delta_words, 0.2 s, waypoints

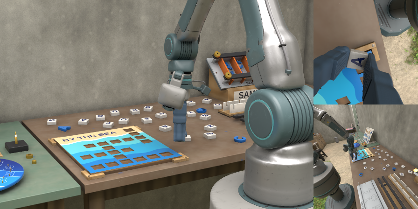R 64 466 1383, -1 99 -17, -12 -17 -98, 29. Base. Camera 528, 0 26 97, 100 0 0

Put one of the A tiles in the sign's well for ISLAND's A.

R left 42 down 1 near 24 ccw 14 tipleft 1 close 29
